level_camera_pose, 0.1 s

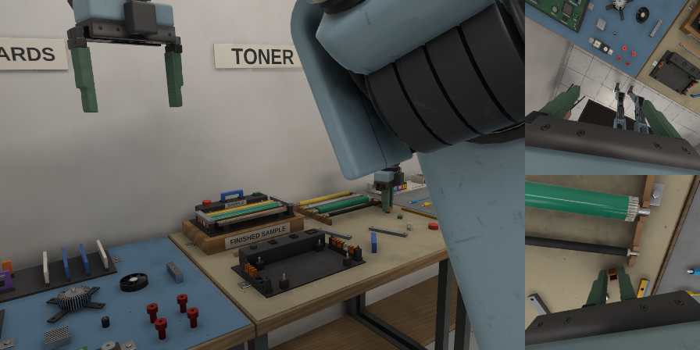R 381 364 1142, 0 100 0, 63 0 77, 20. L -166 -2 500, 0 100 0, 69 0 73, 110. Base. Camera 384, -1 21 98, 100 5 0
R595591536500600500563500577020 L458499375500600500569500573110 B500500500

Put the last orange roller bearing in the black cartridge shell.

R595591536500600500563500577000
